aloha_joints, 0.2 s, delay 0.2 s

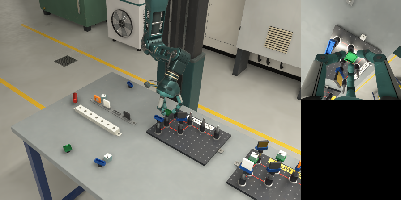R joints -66 -16 126 -36 -91 -120, 230 179 953, 0 0 -100, -100 0 0, 36, tips 0 -24 152, 23 13 152, -25 14 152. Torso joints 832. Base. Camera 1097 783 1768, -63 -51 -59, -64 77 2
[-1.152, -0.286, 2.200, -0.626, -1.582, -2.100, 0.24, 0.000, -0.024, 0.152, 0.023, 0.013, 0.152, -0.025, 0.014, 0.152, 0.832, 0.000, 0.000, 0.000]

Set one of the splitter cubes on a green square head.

[-1.083, -0.229, 2.307, -0.627, -1.703, -2.210, 0.31, 0.000, -0.031, 0.152, 0.026, 0.015, 0.152, -0.028, 0.015, 0.152, 0.832, 0.000, 0.000, 0.000]
